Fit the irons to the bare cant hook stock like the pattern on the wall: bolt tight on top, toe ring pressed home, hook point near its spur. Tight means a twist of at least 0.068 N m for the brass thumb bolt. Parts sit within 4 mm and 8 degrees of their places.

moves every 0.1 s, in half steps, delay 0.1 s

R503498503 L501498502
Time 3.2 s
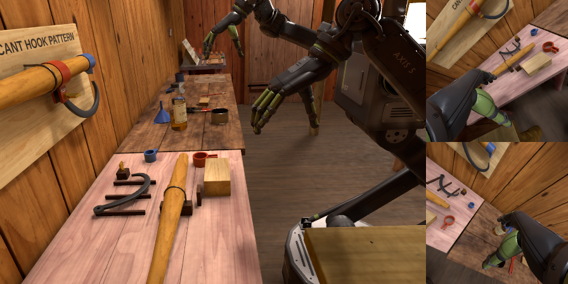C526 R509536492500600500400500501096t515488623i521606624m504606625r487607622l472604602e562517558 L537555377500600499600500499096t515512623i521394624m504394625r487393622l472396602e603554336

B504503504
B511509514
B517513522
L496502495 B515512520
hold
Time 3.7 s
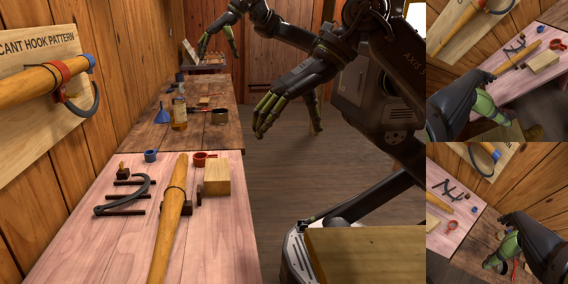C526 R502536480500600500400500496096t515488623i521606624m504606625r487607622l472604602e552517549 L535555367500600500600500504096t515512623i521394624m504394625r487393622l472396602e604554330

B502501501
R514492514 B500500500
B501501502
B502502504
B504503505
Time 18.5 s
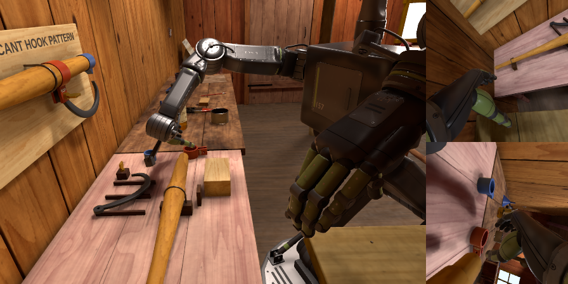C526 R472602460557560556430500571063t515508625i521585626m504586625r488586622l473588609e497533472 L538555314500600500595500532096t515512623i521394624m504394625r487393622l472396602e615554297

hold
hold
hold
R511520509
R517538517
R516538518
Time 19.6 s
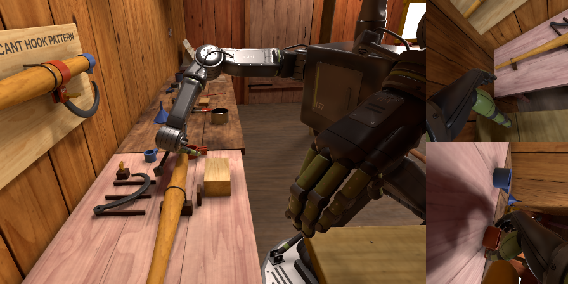C526 R476614465557560556430500571063t515508625i521585626m504586625r488586622l473588609e496539474 L538555314500600500595500532096t515512623i521394624m504394625r487393622l472396602e615554297

hold
Rt500506500i500496500m500494500r500494500l500494500
Rt500512500i500489500m500488500r500488500l500488500
Rm500488500r500488500l500488500
Rt500511500i500488500m500489500r500489500l500490500
Rt500508499i500497499m500500499r500498500l500498500
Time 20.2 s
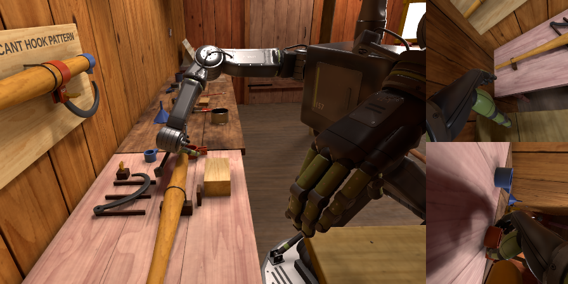C526 R476614465557560556430500571049t515514625i521578626m504577626r488575622l473576609e496539474 L538555314500600500595500532096t515512623i521394624m504394625r487393622l472396602e615554297

Rt502526495i500489498m500497498
Rt504542487i499482495m500493497r500502500
Rt504543486i499477495m500488497
Rt504542484i499472493m500484496r500497500l500497500
Rt504541485m501483496
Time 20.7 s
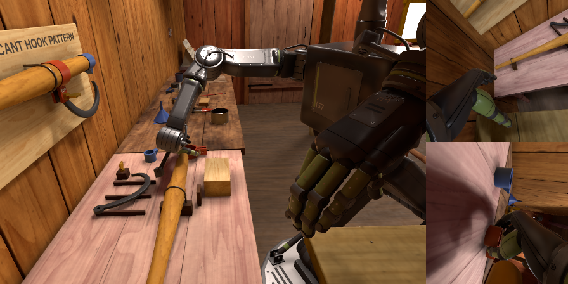C526 R476614465557560556430501571046t515518624i521580626m504579625r488574622l472575609e496539474 L538555314500600500595500532096t515512623i521394624m504394625r487393622l472396602e615554297

hold
hold
hold
R500472497494502500500
R499448493486502499500
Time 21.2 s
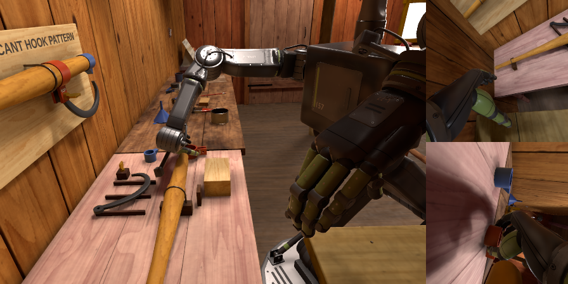C526 R476612464558561555430502572046t517518624i521580626m504578626r488571622l472572609e496538475 L538555314500600500595500532096t515512623i521394624m504394625r487393622l472396602e615554297

R499448493476502497500
R499464493469504495500
R498474494466506497500
R498478491466506497500
R497480490466506494500t501541485
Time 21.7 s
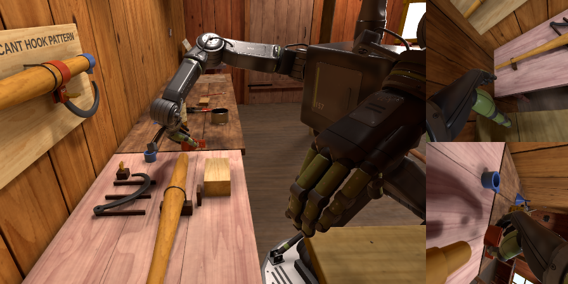C526 R475603461561572534433524571046t517518624i521580626m504578626r488571622l472572609e497530488 L538555314500600500595500532096t515512623i521394624m504394625r487393622l472396602e615554297

R498484488466504494500
R497486490466504497500
R497488490466506497500
R497490490466506497500
R498494488466506494500e509502535
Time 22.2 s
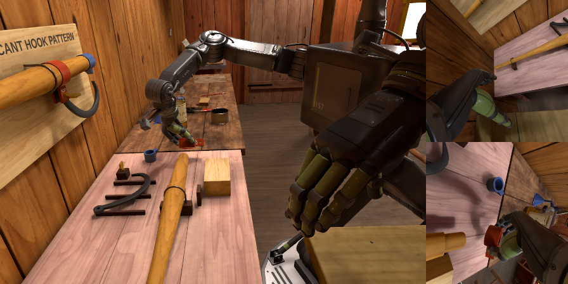C526 R474600456565576506438548562046t515518624i521580626m504579626r488571622l472572609e500529500 L538555314500600500595500532096t515512623i521394624m504394625r487393622l472396602e615554297

R498496488466506494500
R497496487466504497500
R498500488466504497500
R498500488466506497500
R498502491468506496500
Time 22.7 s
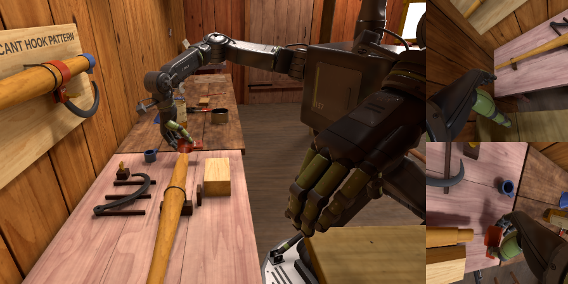C526 R473600451567571479442568546046t515518624i521580626m504579626r488571622l472572609e502533510 L538555314500600500595500532096t515512623i521394624m504394625r487393622l472396602e615554297

R498502491466504494500
R499504493465504496500
R500506494466506497500
R502508496466506497500
R500506494469506498500
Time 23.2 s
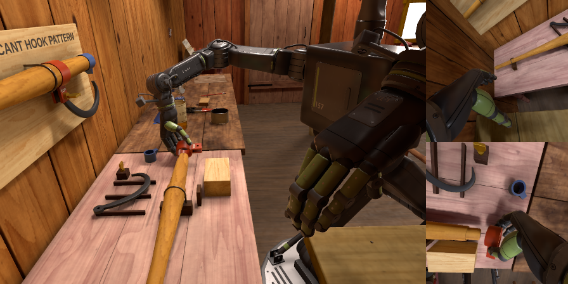C526 R473602448568558455447581524046t514518624i521580626m504579626r488571622l472572609e506540519 L538555314500600500595500532096t515512623i521394624m504394625r487393622l472396602e615554297

R500502497480504498500
Rt506540485
R501496502
hold
hold
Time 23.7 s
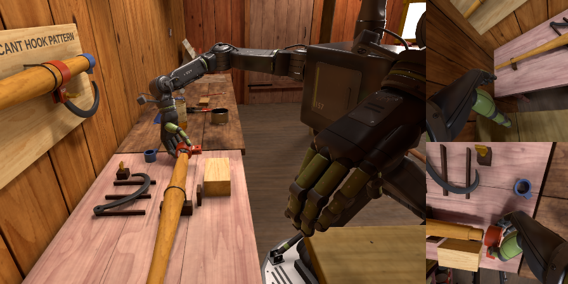C526 R473603447568553449448583518046t515519624i521580626m504579626r488571622l472572609e508542522 L538555314500600500595500532096t515512623i521394624m504394625r487393622l472396602e615554297

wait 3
R502496499
hold
hold
R501496502
hold
R502496496499500498500
R505496485498500494500
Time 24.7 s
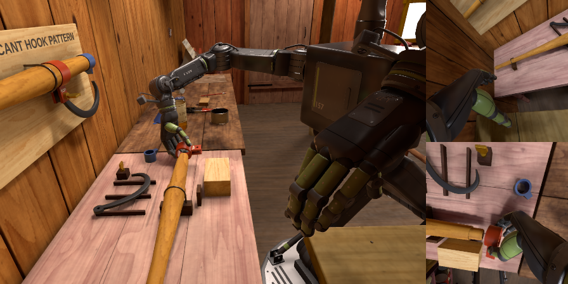C526 R473603447568553449448583518046t515519624i521580626m504579626r488571622l472572609e507542521 L538555314500600500595500532096t515512623i521394624m504394625r487393622l472396602e615554297

R505498475495500494500
R502500469490500498500
R503502463483500499500
R503504458473500499500e495516494
R500502450474500501500
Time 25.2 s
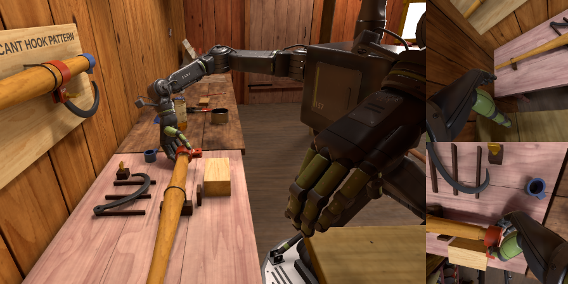C526 R474603438570545444451587509046t515519624i521580626m504579626r488571622l472572609e505545518 L538555314500600500595500532096t515512623i521394624m504394625r487393622l472396602e615554297

R500500442486502499500
R501498433494502500500
R501498431
R501496431
R503496432
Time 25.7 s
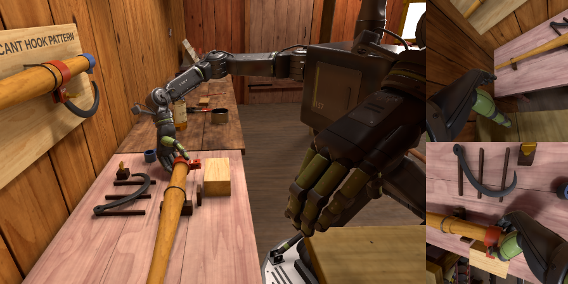C526 R474604420569539440451587500046t515519624i521580626m504579626r488571622l472572609e500547507 L538555314500600500595500532096t515512623i521394624m504394625r487393622l472396602e615554297

R501496433
R501498436t505540485m500482494
R501498446501500504500e488494452
R502496462499500508500e494488471
R502496472499500511500
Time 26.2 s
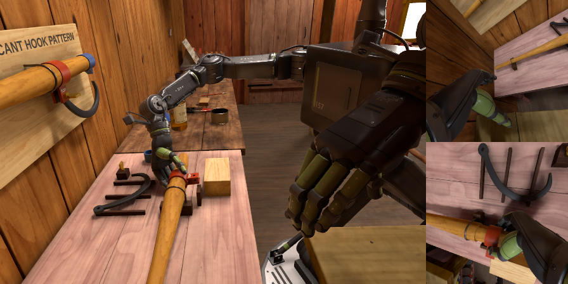C526 R474604403569541440449586501046t515518624i521580626m503578625r488571622l472572609e497547494 L538555314500600500595500532096t515512623i521394624m504394625r487393622l472396602e615554297

R502496475499500511500
R502496480501500507500
R501496492
R503496497498500501500
hold
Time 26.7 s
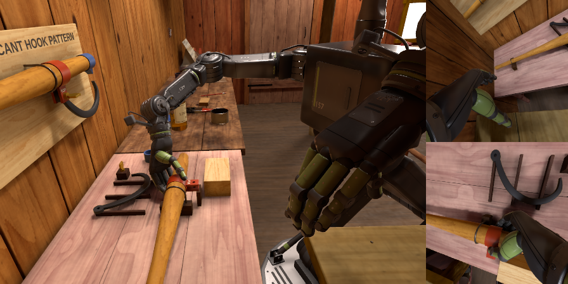C526 R474604398566546440444583501046t514518624i521579625m503578625r488571622l472572609e497546492 L538555314500600499595500532096t515512623i521394624m504394625r487393622l472396602e615554297

hold
hold
R501496502
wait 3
R502498499500500500500t504526493i499483497m501489497
Rt501505500i500497500m500498500
Rt500498500i500502500m500502500r500502500l500502500
Rt500497500i500504500m500504500r500504500l500504500
Rt501491499i500508500m500508500r500512500l500512500
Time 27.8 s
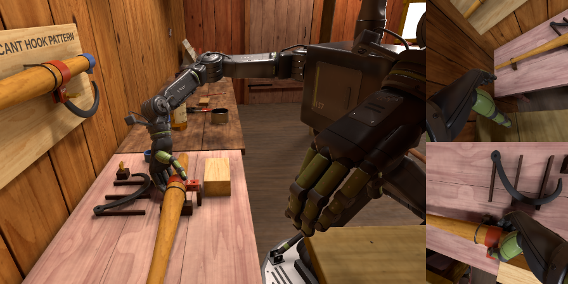C526 R473604398565546440443582501050t513516624i521581625m503580625r488572622l472573609e496546492 L538555314500600500595500532096t515512623i521394624m504394625r487393622l472396602e615554297

Rt502486500i500512500m501512500r500514500l501513500
Rt501491500i500507500m501507500r500512500
Rt501497500i500499500m501501500
Rm500497500l500501500
Rt500502500l500502500
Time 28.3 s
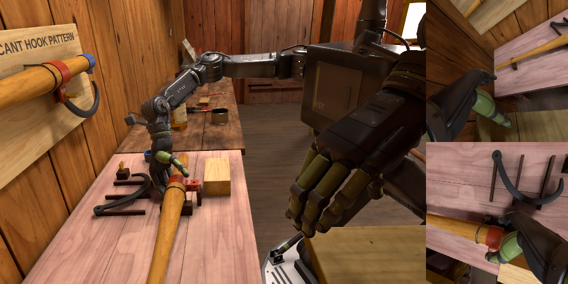C526 R474604398566546440443582501068t515505624i521588626m504589625r488587622l473587609e496546492 L538555314500600500595500532096t515512623i521394624m504394625r487393622l472396602e615554297

hold
Rl500502500
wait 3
R501498504
hold
hold
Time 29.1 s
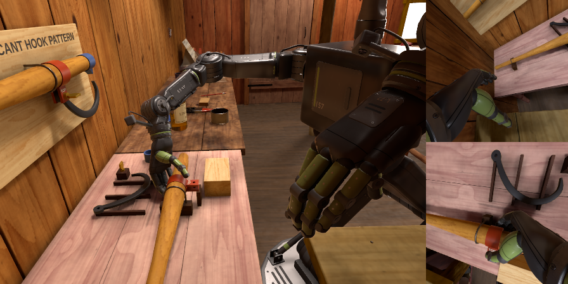C526 R474604398566546440443582501066t515506624i521587626m504588626r488587622l473589609e496546492 L538555314500600500595500532096t515512623i521394624m504394625r487393622l472396602e615554297

hold
R484484503 L466506503e467504499
R470464502 L429516503e430516501
R476436499 L413520503e414524507
R490418501 L420520502
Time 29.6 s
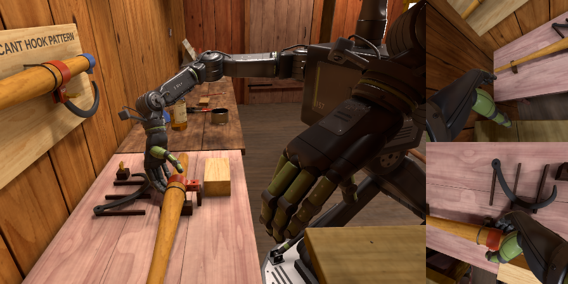C526 R469597398566546440443582501066t515506624i521587626m504588626r488587622l473589609e496543490 L526558314501600500595499532096t515512623i521394624m504394625r487393622l472396602e603557298

R500440503 L456510504
L490500503
hold
R501498502
hold
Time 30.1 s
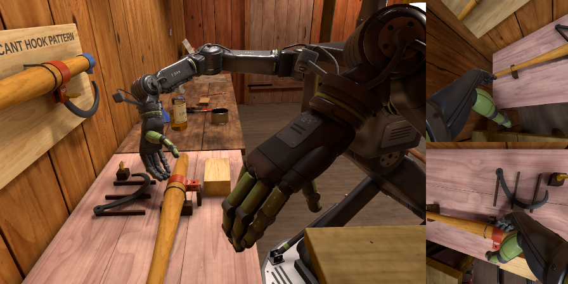C526 R469589398566546440443582501066t515506624i521587626m504588626r487588622l473589609e496539491 L520560314500600500595500532096t515512623i521394624m504394625r487393622l472396602e597559299

hold
L501496504
hold
hold
L503496503
hold
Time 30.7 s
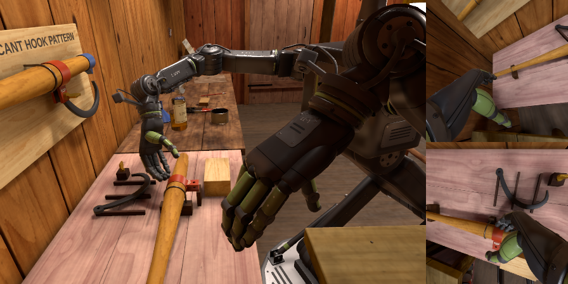C526 R469589398566546440443582501066t515506624i521587626m504588626r487588622l473589609e496539491 L520559314500600500595500532096t515512623i521394624m504394625r487393622l472396602e597559299

hold
Ri500501500m500499500
Rt500496501i499505501m500487496r500493499l500499500
Rt500489501i497512500m501466480r500472489l502482501
Rt500484499i495515498m502460461r502455466l506457487
Rt500486498i496512497m502471458r503461450l506452462
Rr502481456l503471451
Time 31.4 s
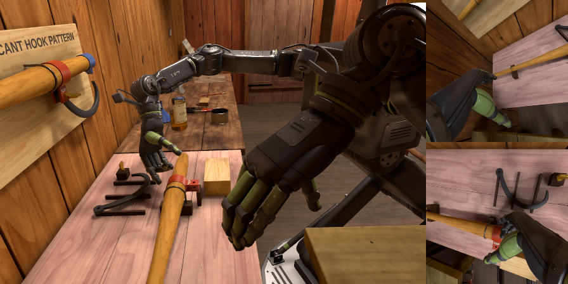C526 R469589398566546440443582501067t515492624i516602624m505546590r489544591l478546597e496539491 L520559314500600500595500532096t515512623i521394624m504394625r487393622l472396602e597559299

Ri499503499m501497489l500493466
Rm500499494l500502484
Rm500500495
R500496503504500502500t500506501i500488502l501500497
R497490503513504510500t500511501i500481502
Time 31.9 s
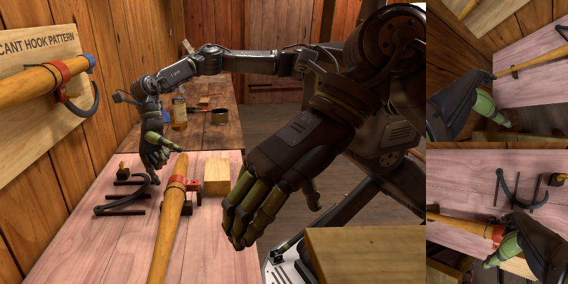C526 R469589399565547441443582502069t515489623i515603624m506544574r490540566l479539561e496539490 L520559314500600500595500532096t515512623i521394624m504394625r487393622l472396602e597559299

R494486502524508519500t500514501
R488488505528510524500t500513500i500488500
R481492506528510524500t500512500i500488500
R474498506527510522500t500513500i500488500
R470504507528510521500t500513500i500488500
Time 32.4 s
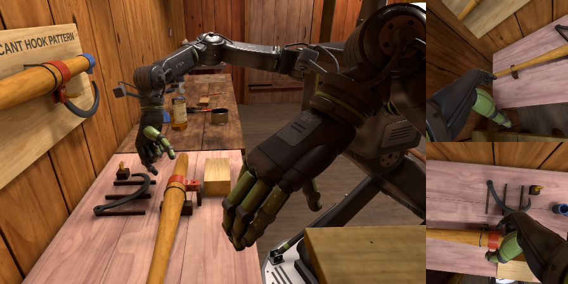C526 R464588400549572450429566526037t515509624i515578626m506544574r490540566l479539560e497528484 L520559314500600500595500532096t515512623i521394624m504394625r487393622l472396602e597559299

R467508510528510521500t500511500i500495500
R465510509528510524500t500509500i500495500
R464514507528510524500t500502500i500494499
R465518509527510522500t501516497i502479495m500500498r500500497l500501498
R468522509527510522500t500505499i500494499m500500501r500500499l500501499
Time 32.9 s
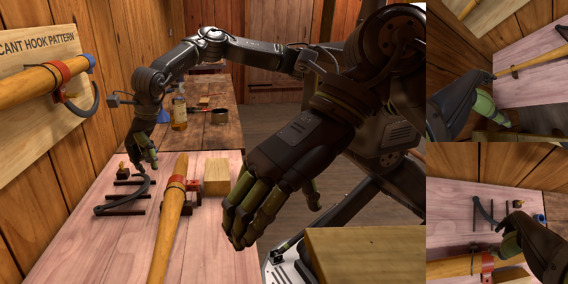C526 R453593402528591469422540547017t515522624i516566624m506544573r490540566l479539560e499525471 L520559314500600500595500532096t515512623i521394624m504394625r487393622l472396602e597559299

R470524507529510522500t502518496i502485496m500500498r500500498l500501498e506518445
R475526505529510522500t499495501i498511502m500500501r500500502l500500501e505528444
R481528503528510524500i499510502m500500501e506534448
R486528502528508524500t499490502e507536447
R493526501525508520500e508538451
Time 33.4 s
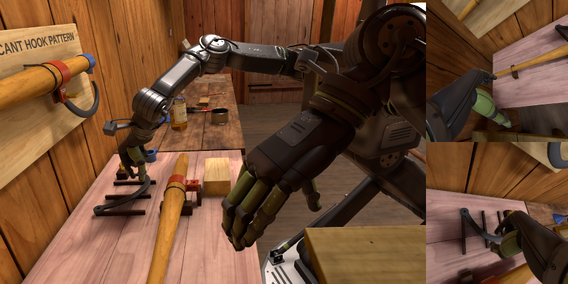C526 R445602404506600494421508561016t515525624i516569625m506544574r490540566l478539560e500532457 L520559314500600500595500532096t515512623i521394624m504394625r487393622l472396602e597559299

R498514501515506511500e507526471
hold
hold
hold
hold
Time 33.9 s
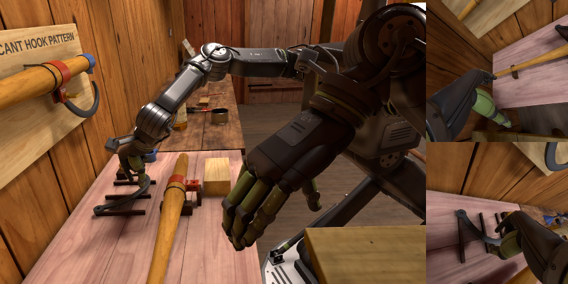C526 R444604404501600500423500564018t515523624i516570625m506544574r490540566l478539560e501535453 L520559314500600500595500532096t515512623i521394624m504394625r487393622l472396602e597559299

R501502502
R501520502
R501540504498500501500
R501544504
R500534503
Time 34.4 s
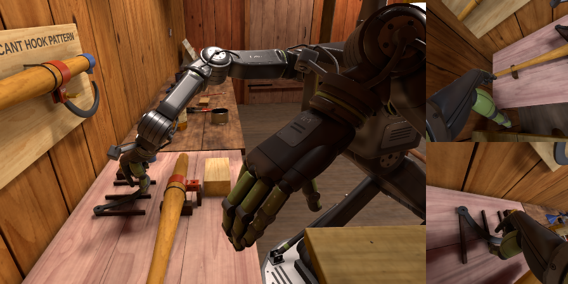C526 R444611404500600499423501564018t515523624i516570625m506544574r490540566l478539560e500539453 L520559314500600500595500532096t515512623i521394624m504394625r487393622l472396602e597559299

R501516502
R501504502
R501498502
hold
Rt500505500i499496500
hold
Ri500496500
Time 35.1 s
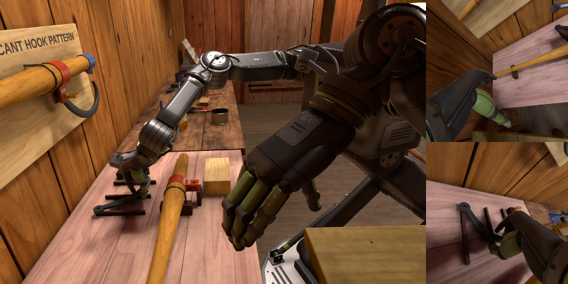C526 R444614404500600499423501564015t515525624i515568625m506543574r490540566l478539560e501540452 L520559314500600500595500532096t515512623i521394624m504394625r487393622l472396602e597559299

Rt500504500i500495500
Ri501495500
Rt500503500i500495500
Rt500503500i500499500
Rt500503500
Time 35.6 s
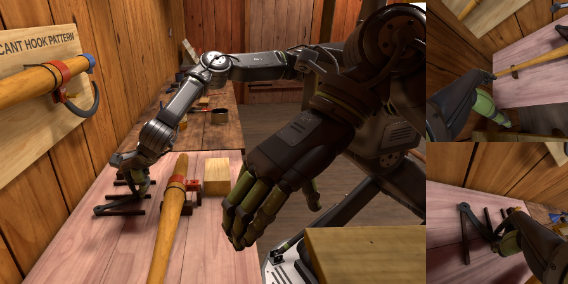C526 R444613404500600499423500564007t515531624i515563626m506543574r490540566l478539560e501540452 L520559314500600500595500532096t515512623i521394624m504394625r487393622l472396602e597559299

Rt500501500
Rt501513496i503484495m500500498r500500498l501500499
Rt502522492i504474490m500500497r500500497l501500497
Rt501518494i503479492m500500497
Rt502518494m500500497r500500497
Rm500500497r500500497l501501498
Rm500500497l501501498
Rm500500497r500500497l501501498
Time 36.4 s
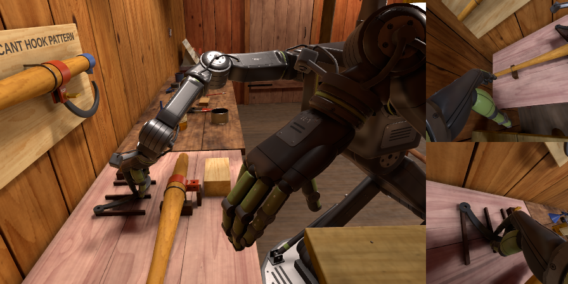C526 R444613404500600499423501564004t515533624i515560625m506544569r490540561l479540556e500540452 L520559314500600500595500532096t515512623i521394624m504394625r487393622l472396602e597559299

Rm500500497l500500498
R501492502m500500497r500501497l500500498
R501470502
R501446502t503520492i504479492m500500497r500501497l500501498
R501456504t504524490i505475489
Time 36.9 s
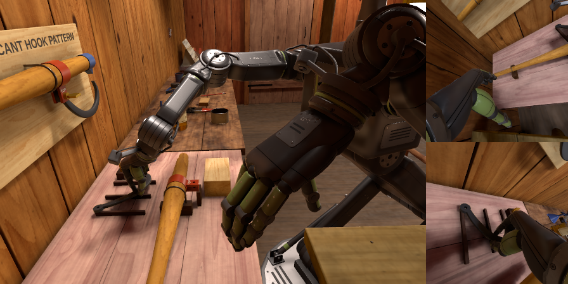C526 R444608404500600499423501564004t515533624i516561625m506544565r490541558l479541553e500537453 L520559314500600500595500532096t515512623i521394624m504394625r487393622l472396602e597559299

R503480503t504528488i506471487m500501498r500501498l500501498
Rt503530486i506467483m500501498
Rt503533484i508463480r500502499
Rt503536481i509460476
hold
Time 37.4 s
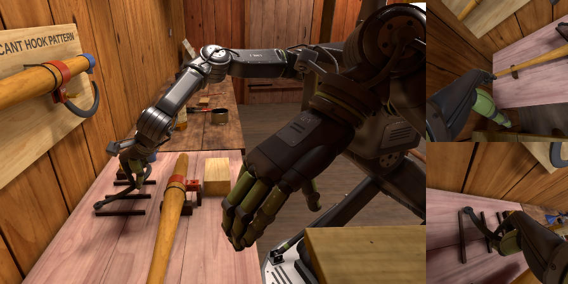C526 R444606404500600499423501564003t517535623i515561625m507545562r490543556l478542551e500536453 L520559314500600500595500532096t515512623i521394624m504394625r487393622l472396602e597559299

R503490503
R505470503t502535481
R511450504
R525436505503498500500
R541430508502494499500
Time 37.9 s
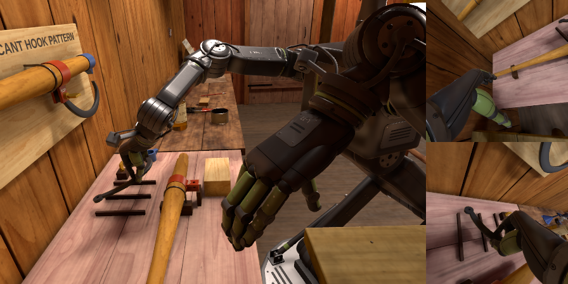C526 R447597404500600500423500563002t517536623i515561626m507545562r490543556l478542551e501530456 L520559314500600500595500532096t515512623i521394624m504394625r487393622l472396602e597559299

R556432510500490500500
R570440514500486500500
R581452515500486500500
R587462515500486500500
R590472516500486500500
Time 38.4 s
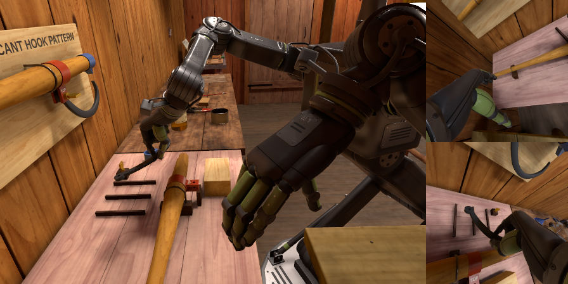C526 R467583407500600500415500553002t517536623i515561626m507545562r490543556l478542551e502516468 L520559314500600500595500532096t515512623i521394624m504394625r487393622l472396602e597559299

R592480516500486497500
R594488517500484497500
R594496517502484499500
R592504516500486500500t501534482i509459475
R591512514500486500500e506488498
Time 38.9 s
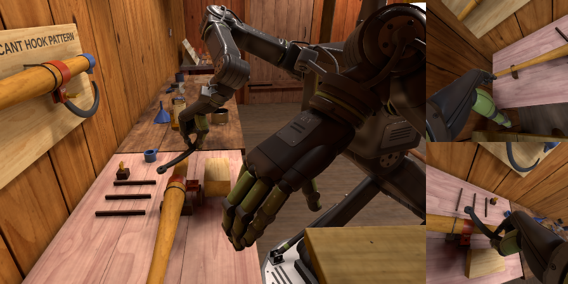C526 R492581412500600500409500541002t517536623i515561626m507545562r490543556l478542551e504510474 L520559314500600500595500532096t515512623i521394624m504394625r487393622l472396602e597559299

R588524514502482499500e505492490
R583534514500480497500e500502484
R561544513500482497500e494514484
R539546509500484500500
R518528506500490500500
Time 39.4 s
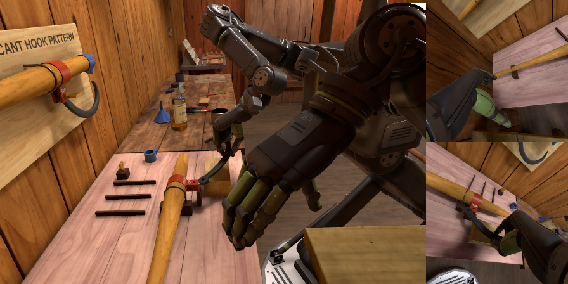C526 R510592415501600500403500525002t516536623i515561626m507545562r490543556l478542551e504511470 L520559314500600500595500532096t515512623i521394624m504394625r487393622l472396602e597559299

R507506502
R501496502
hold
hold
R500510503
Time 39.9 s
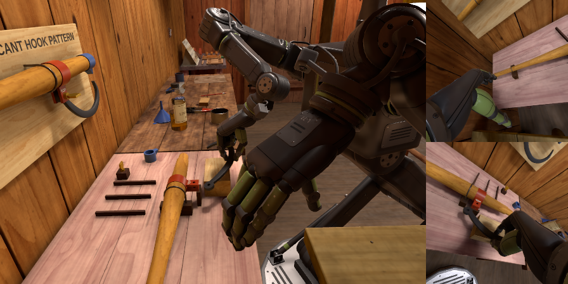C526 R511593415501600500403501523002t516536623i515561626m507545562r490543556l478542551e503512470 L520559314500600500595500532096t515512623i521394624m504394625r487393622l472396602e597559299

R500526503
R501530504
R501526504498502501500
R501522504
R501516502
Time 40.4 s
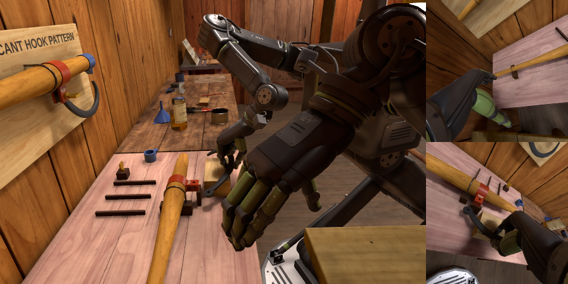C526 R511601415501600500403501524002t516536623i515561626m507545562r490543556l478542551e502517467 L520559314500600500595500532096t515512623i521394624m504394625r487393622l472396602e597559299

R501508502
R501504502t501527488i507467483
Rt500510497i502488496
Rt500499500i500502500
Rt500498499i499504500
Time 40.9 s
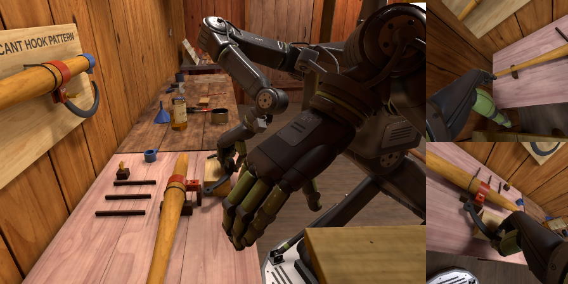C526 R511602415500600500403500525005t516533624i515561625m507545562r490543556l478542551e501518466 L520559314500600500595500532096t515512623i521394624m504394625r487393622l472396602e597559299

Rt500497499i500506500
Rt499494500i499509500m500499505r500498504l500500503
Rt499493501i499509501m500499504l500499503
R501500504t499495501i499508501m500499508r500498507l501498506
R500498503t500498501i500507501m500500504r500500504l500499504
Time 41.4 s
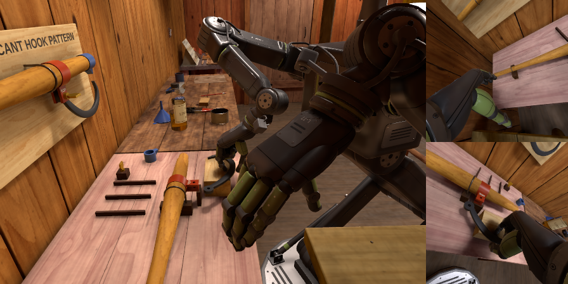C526 R511602415500600500403500524015t515525624i515568625m507544567r490541560l478540554e501518466 L520559314500600500595500532096t515512623i521394624m504394625r487393622l472396602e597559299

R497492497500506500500r500500504l500500503
R492484488501514502500m500500502l500500502
R487486479501522502500i500497500m500500504r500500502
R484494472501528502500i500495500r500500502
R481498472503530503500l500500501
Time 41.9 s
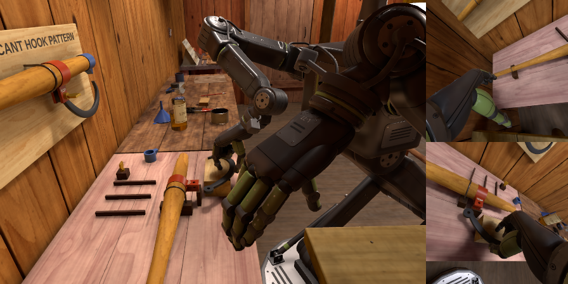C526 R508600410500600501408499539017t515525625i515571626m507544573r490541565l478540558e502518461 L520559314500600500595500532096t515512623i521394624m504394625r487393622l472396602e597559299

R481498472501530504500r500499501
R481498472500530503500
R481498472500528503500l501499501
R481498472501528504500m500500501
R484498475503528503500
